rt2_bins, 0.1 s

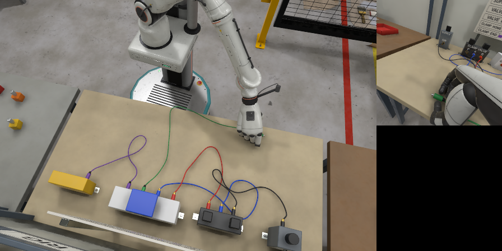R 364 642 817, -6 33 -94, 98 19 0, 11, tips 25 44 154, 25 89 156, 9 62 105, -14 57 94, -30 56 85. Base. Camera 892 495 1875, -40 -15 -90, -35 94 -1

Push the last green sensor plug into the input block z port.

0 128 128 128 128 128 128 242 128 128 128 128 126 128 128 128 128 128 128 128 128 128 128 128 128 128
